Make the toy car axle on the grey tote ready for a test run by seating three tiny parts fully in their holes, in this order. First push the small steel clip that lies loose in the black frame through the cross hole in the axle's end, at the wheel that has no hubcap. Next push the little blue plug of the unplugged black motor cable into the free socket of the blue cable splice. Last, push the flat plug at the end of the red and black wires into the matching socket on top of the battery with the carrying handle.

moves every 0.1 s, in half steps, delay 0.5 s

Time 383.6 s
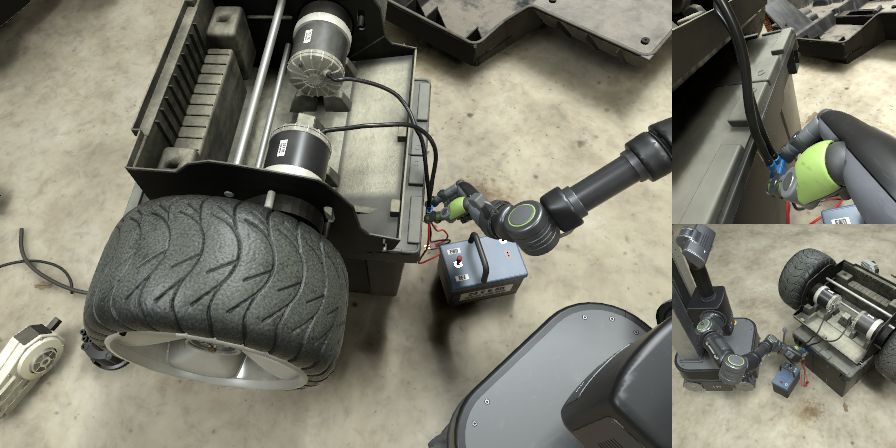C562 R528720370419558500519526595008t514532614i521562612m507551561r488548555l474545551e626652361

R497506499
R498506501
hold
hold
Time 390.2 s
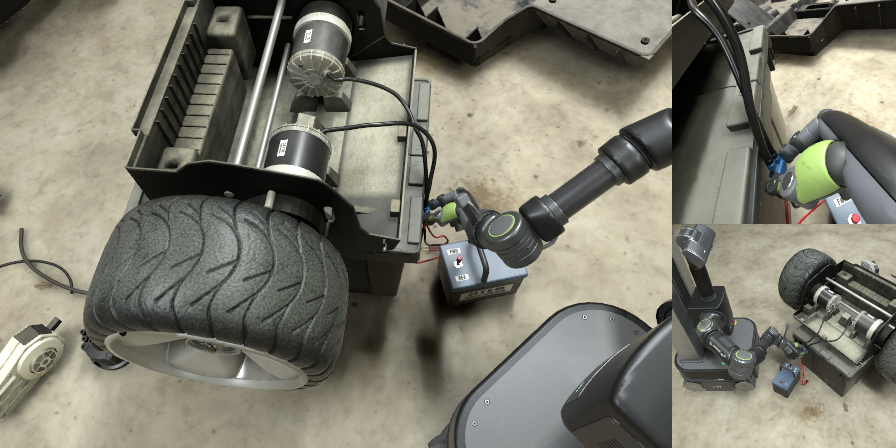C562 R527720368420559514540533586008t515532614i521562612m507551561r488548555l474545551e617653363

R500494500
hold
hold
R499498498
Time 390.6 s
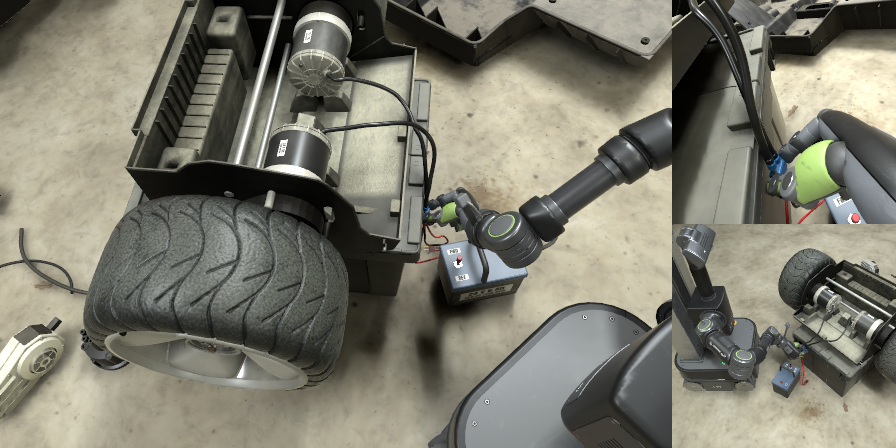C562 R527720368420559514540533586008t515532614i521562612m507551561r488548555l474545551e617653363

hold
hold
hold
Rt508526490
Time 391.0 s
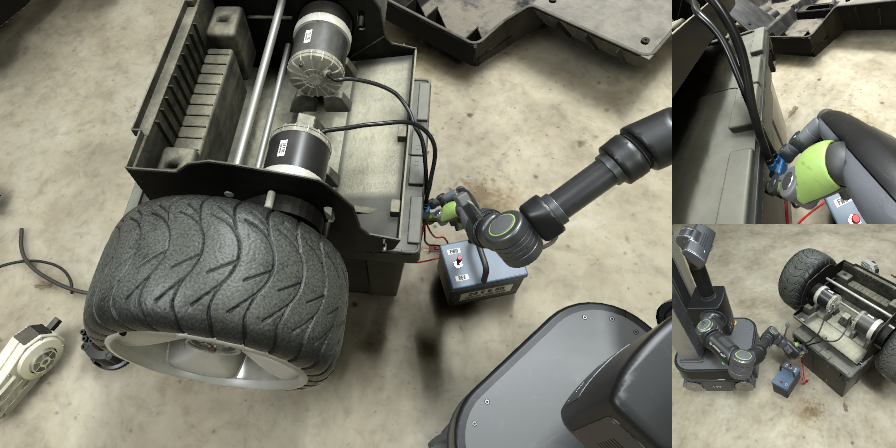C562 R527719368420559514540533586008t515532614i521562612m507551561r488548555l474545551e617653363

hold
R500498496
R501498493503500501500
R500498491504500500500
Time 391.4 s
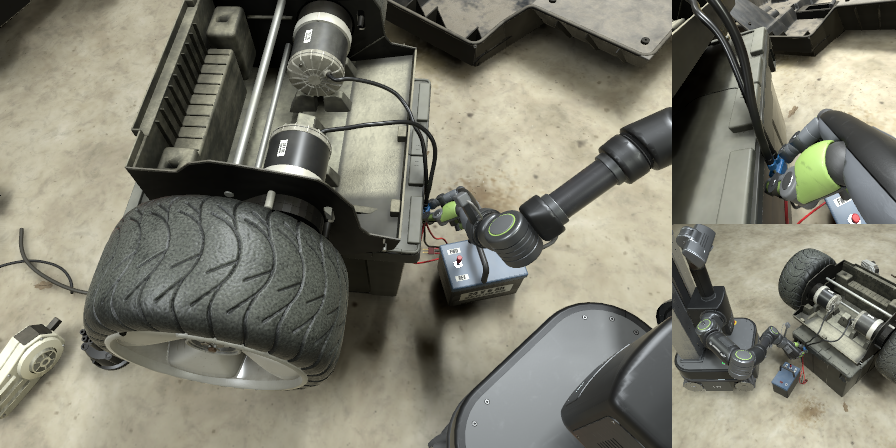C562 R526719368420559514540533586008t515532614i521562612m507551561r488548555l474545551e617653363

R503498492
R503498492504500498500t504526490
R502500495
R498504496
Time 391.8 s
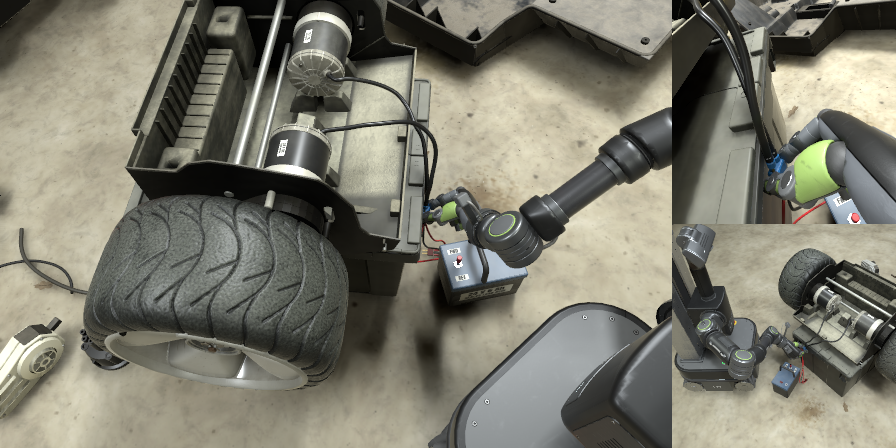C562 R526719367420558514539533586009t518532614i521562612m507551561r488548555l474545551e617653363

R497506499
R498506501
R496506502
R497504504
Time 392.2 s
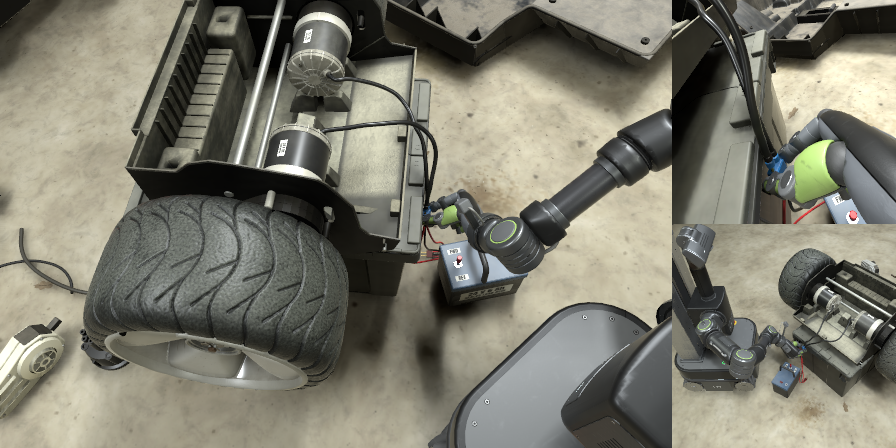C562 R527719366421559516540531587009t517532614i521562612m507551561r488548555l474545551e615653363

R496502502
hold
hold
R500498500
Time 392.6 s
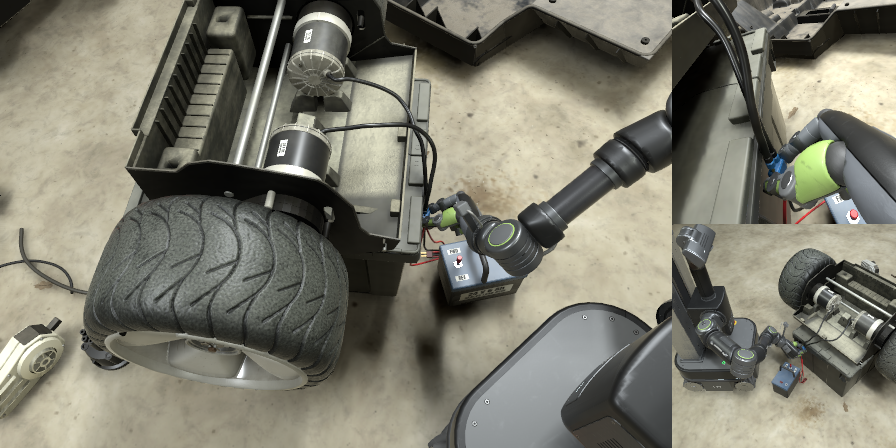C562 R526720366421559516540531587009t517532614i521562612m507551561r488548555l474545551e615653363

hold
hold
R500496500t504526490
hold
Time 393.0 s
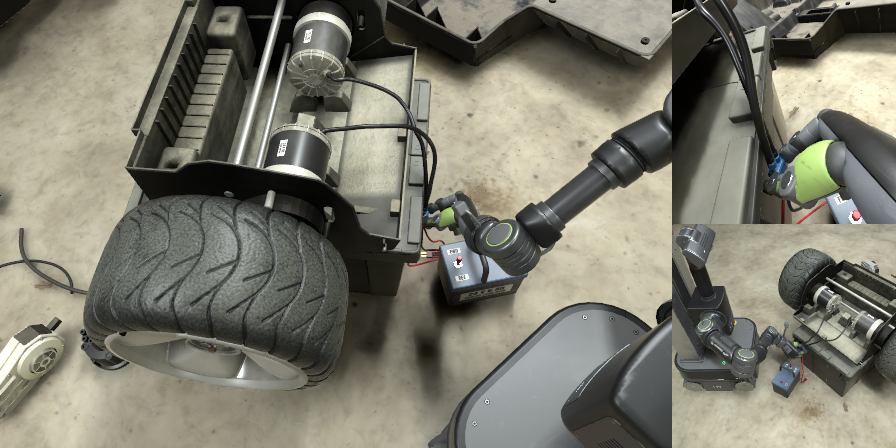C562 R526721366421559516540531587009t517532614i521562612m507551561r488548555l474545551e614653363

R500494500
R499494498
hold
hold
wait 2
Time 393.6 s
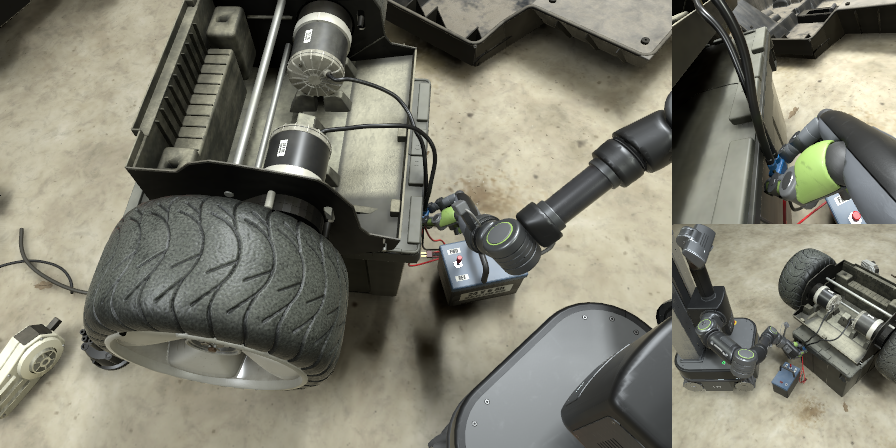C562 R526720366421559516540531586008t515532614i521562612m507551561r488548555l474545551e614653363

hold
R500496500
hold
hold
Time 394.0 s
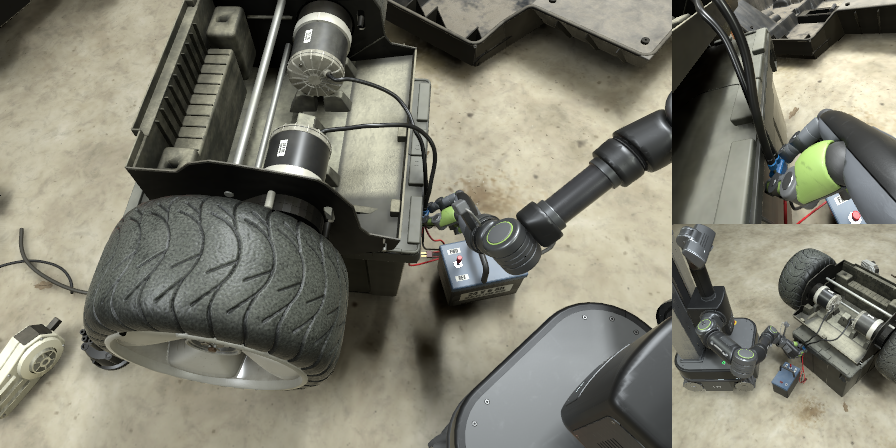C562 R526720366421559516540531586008t515532614i521562612m507551561r488548555l474545551e614653363

hold
hold
hold
R500494500
hold
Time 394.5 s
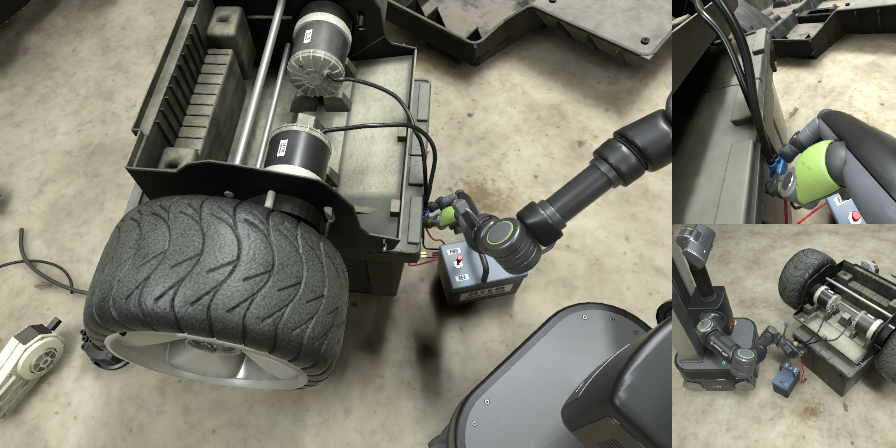C562 R526720366421559516540531586008t514532614i521562612m507551561r488548555l474545551e615653363

hold
Rt508526490
hold
hold
hold
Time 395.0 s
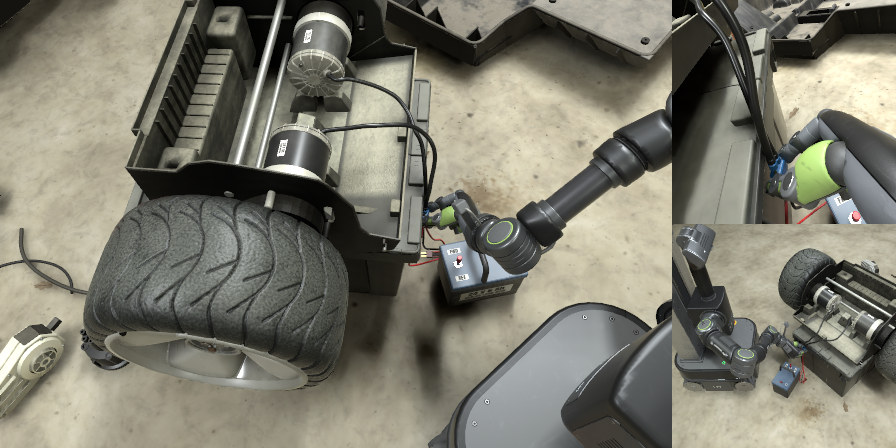C562 R526719366421559516540531587008t514532614i521562612m507551561r488548555l474545551e615653363

R504498500
R507496501
R509494504502498504500
R508494507504496507500
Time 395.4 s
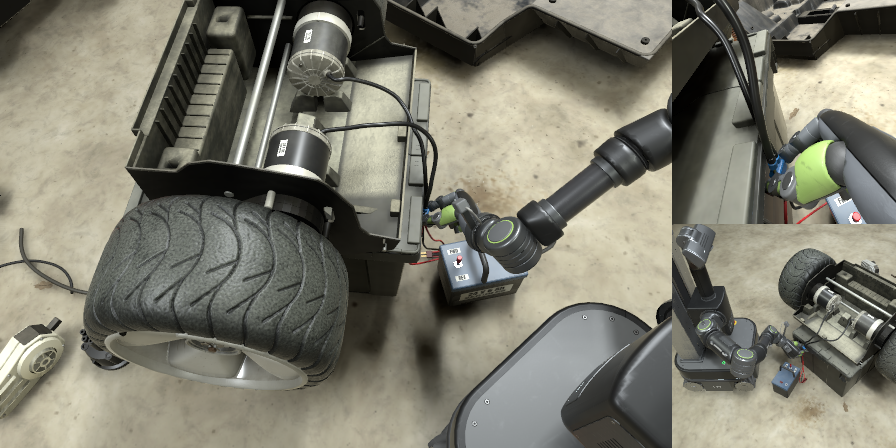C562 R526719366420559516540531587008t516532614i521562612m507551561r488548555l474545551e615653363

R508494507505494511500
R506494508507490514500
R506494508508490516500
R506494508508490516500
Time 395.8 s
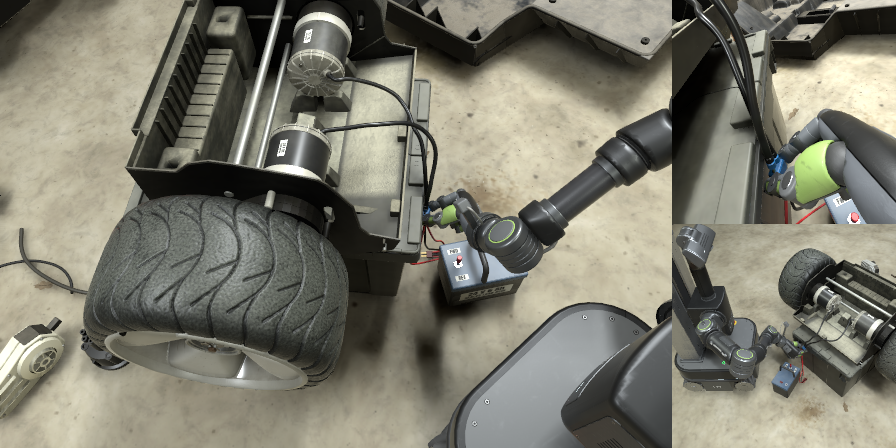C562 R527719367420558516539531587008t516532614i521562612m507551561r488548555l474545551e617652363

R506494508508490516500
R506494508506488517500
R505496509506488517500
R505496509508490516500
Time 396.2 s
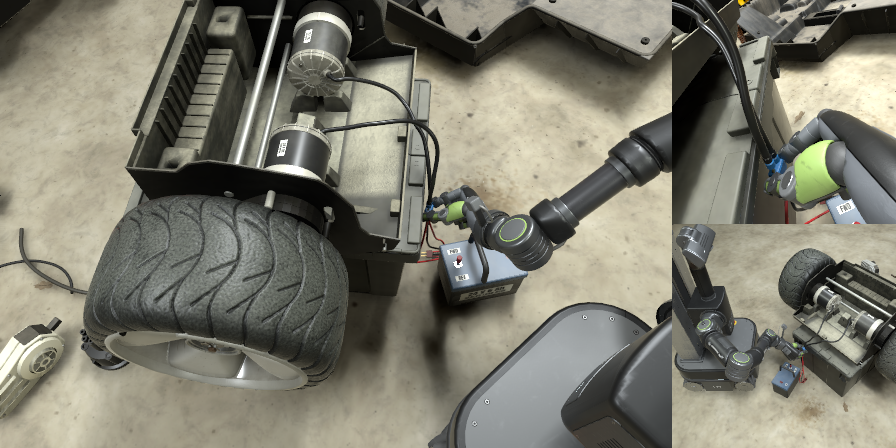C562 R528717368415551513532530590008t516532614i521562612m507551561r488548555l474545551e623654362

R504496507507492514500
R503494505506492512500
hold
hold
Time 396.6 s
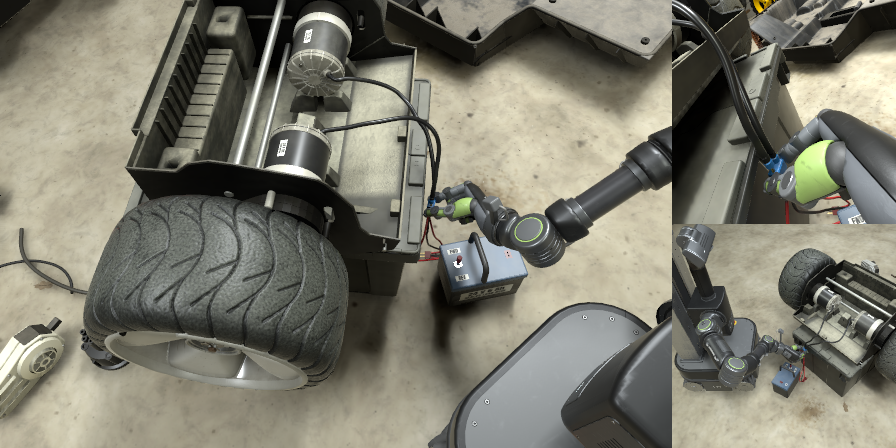C562 R529716370410542510524529593008t516532614i521562612m507551561r488548555l474545551e628656361

hold
hold
Rt505526490
hold
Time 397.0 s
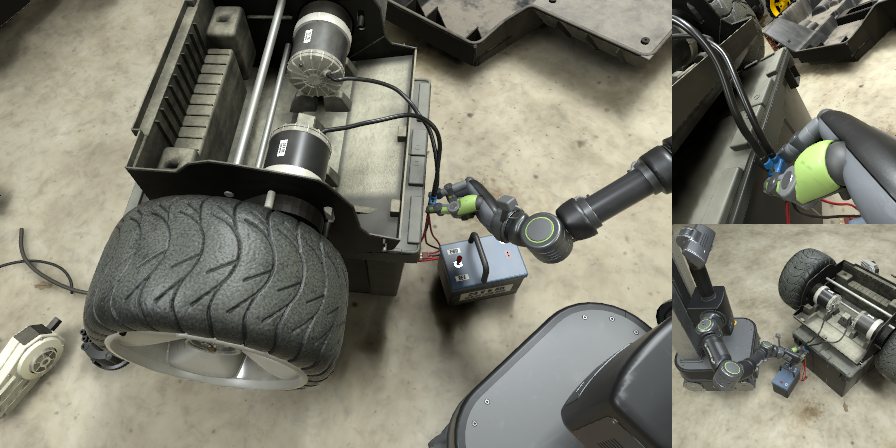C562 R530715371405532505514526595008t516532614i521562612m507551561r488548555l474545551e633658359

hold
hold
hold
hold
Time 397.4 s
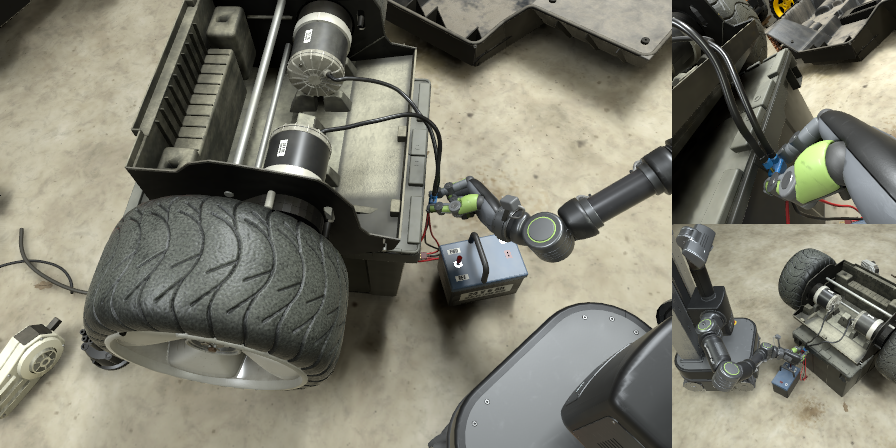C562 R530715371405531505514526596008t516532614i521562612m507551561r488548555l474545551e633658359

hold
hold
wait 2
Re451434514
R501498502500496500500e372354513
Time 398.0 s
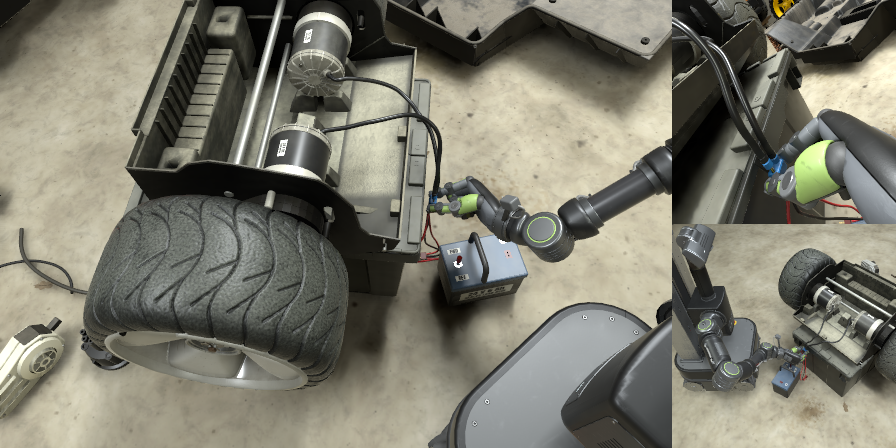C562 R530715371405531505514526596008t516532614i521562612m507551561r488548555l474545551e633658359

R504496507502490499500e391366501
R506496512502486499500e461436490
R500502504500480500500
R497498504500476500500
R499498503500474500500
R498498501500474500500
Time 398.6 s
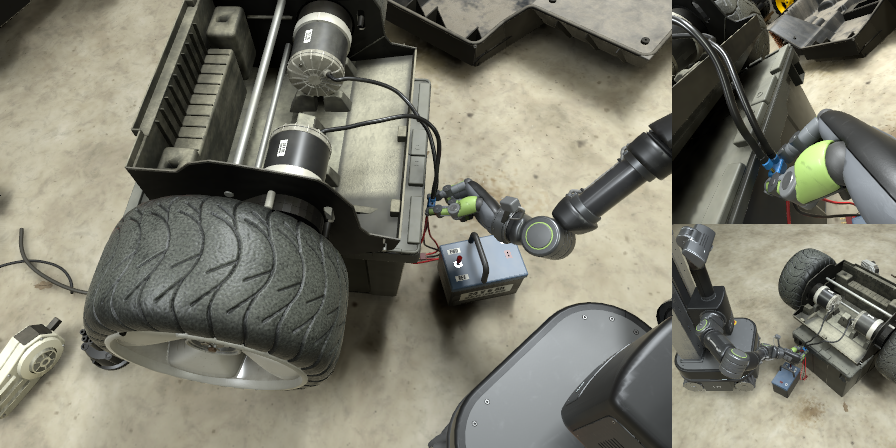C562 R530715371405531502510526596008t516532614i521562612m507551561r488548555l474545551e617639361

R499500503502474499500
R497498504502474499500
R499498503500476500500
R499498503500476500500
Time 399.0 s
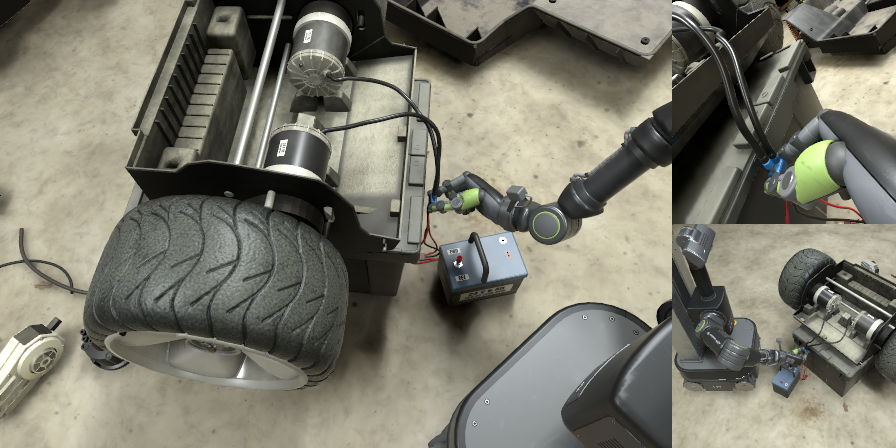C562 R530715372406531487495526596008t516532614i521562612m507551561r488548555l474545551e621638359

R496498502500474500500
R495498503500474500500
R499498498500506500500e494494501
Re477480503
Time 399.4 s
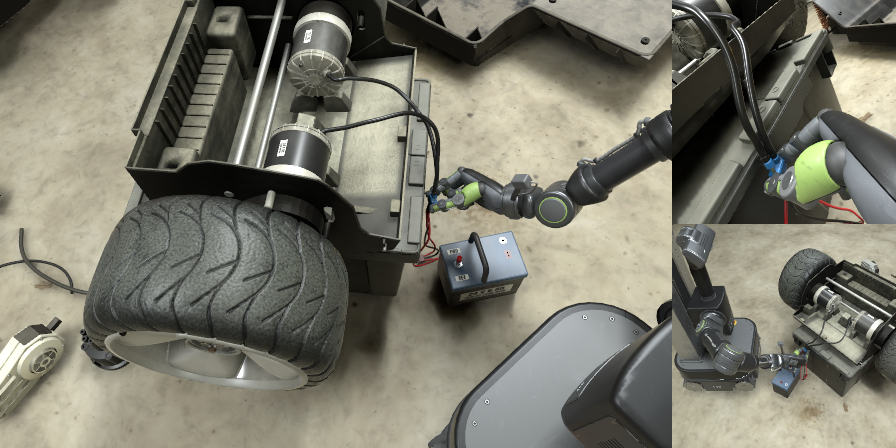C562 R529715372410531471479526594008t516532614i521562612m507551561r488548555l474545551e627639359

hold
hold
hold
hold
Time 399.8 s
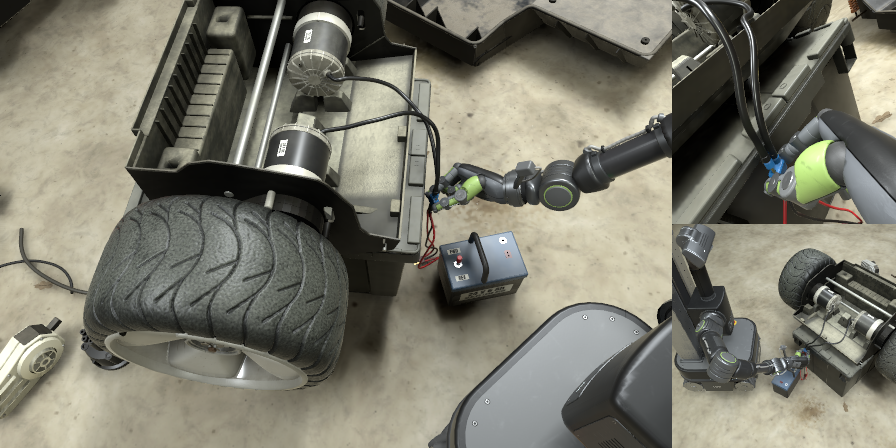C562 R530715372413530461468527591008t516532614i521562612m507551561r488548555l474545551e632643358

R500498500500494500500
R504498503500488500500
R508496503501482502500
R509498504503478501500
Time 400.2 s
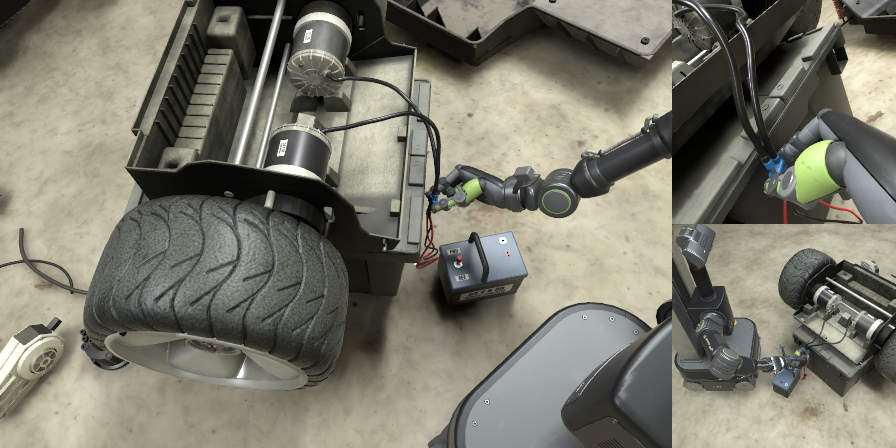C562 R530715372412531465473526593008t516532614i521562612m507551561r488548555l474545551e629641358

R508500507502476499500
R504500507502476499500
R501498502502474499500
R498498501500474500500
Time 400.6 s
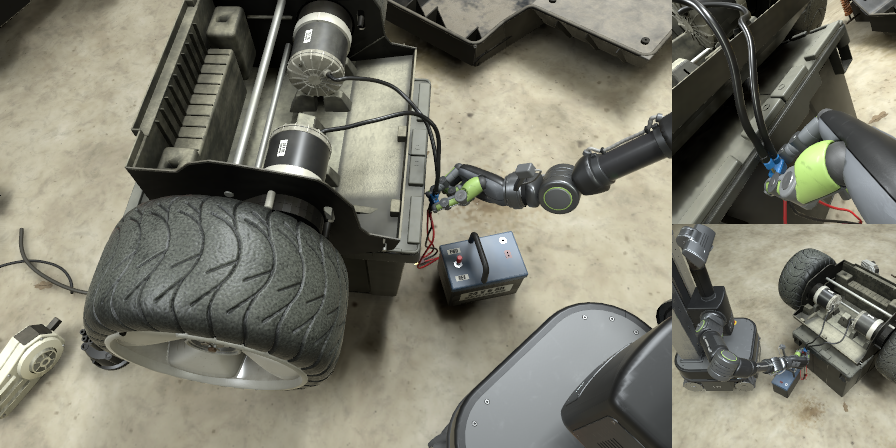C562 R530715372414531459466526590008t516532614i521562612m507551561r488548555l474545551e633644357

R498498501499474498500
R498500501499474498500
R498498501500474500500
R499500503500474500500
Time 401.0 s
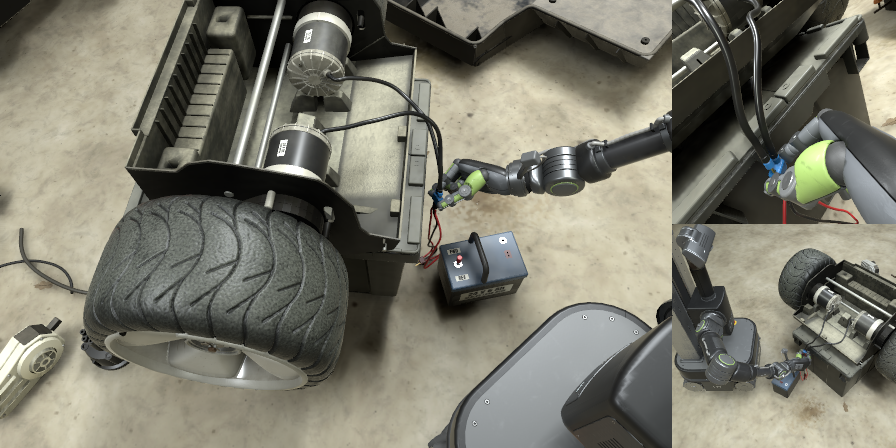C562 R532715373422531446452525584008t516532614i521562612m507551561r488548555l474545551e632643358

R497498504500476500500
R496498502500476500500
R497498499500474500500e467510506
R498498501500474500500
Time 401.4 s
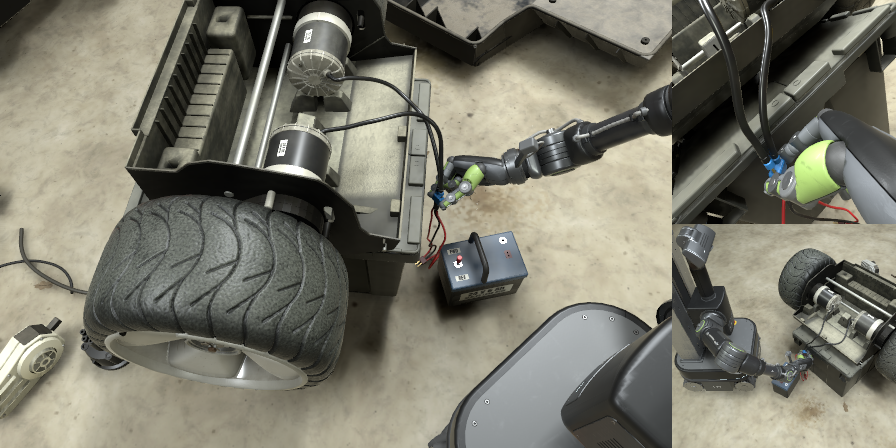C562 R532715373433532433438526574008t516532614i521562612m507551561r488548555l474545551e620637359

R499498503500480500500
R496498502501484502500
R498498501
hold
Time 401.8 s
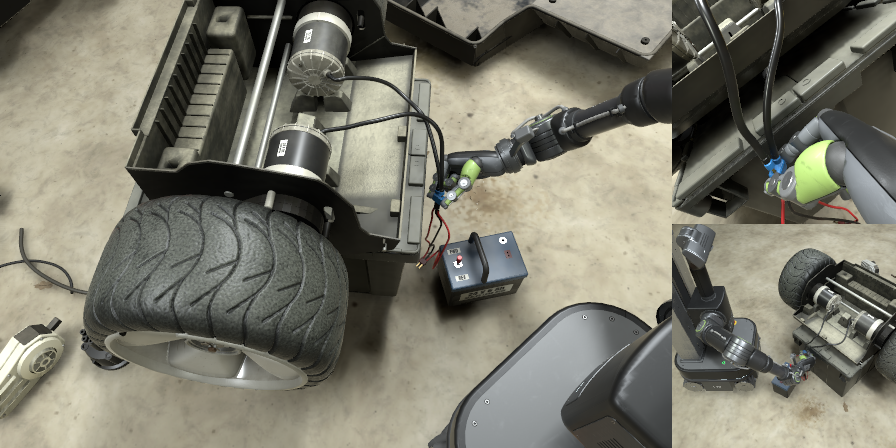C562 R531715373446531422426526562008t516532614i521562612m507551561r488548555l474545551e612638360

hold
hold
hold
hold
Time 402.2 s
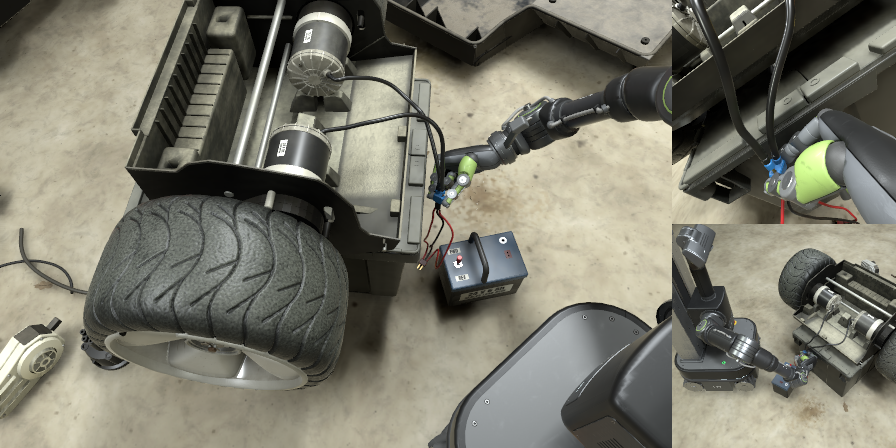C562 R531715374455531416419526553008t516532614i521562612m507551561r488548555l474545551e607640361

R499498498502506499500
R501498497502516499500
R502498495500526500500
R504500494500532500500
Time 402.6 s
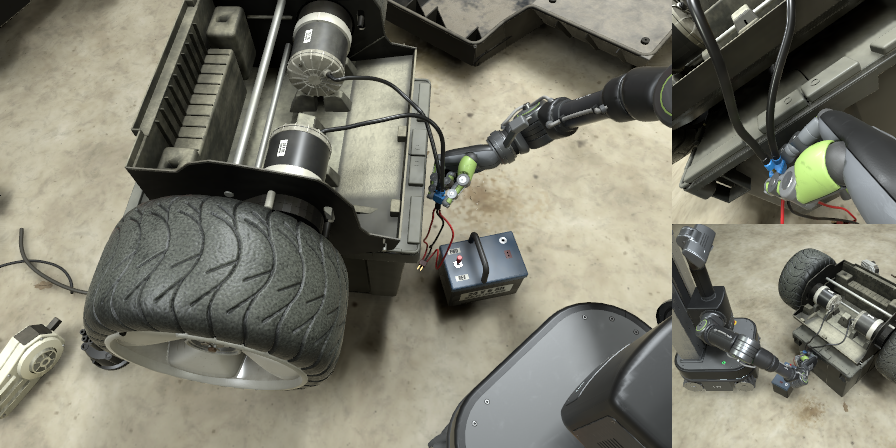C562 R531715374455531416419526553008t516532614i521562612m507551561r488548555l474545551e607640361

R504500491500534500500
R504498491500536500500e568506493
R502498490500536500500e574518492
R500498491500536500500e584538489
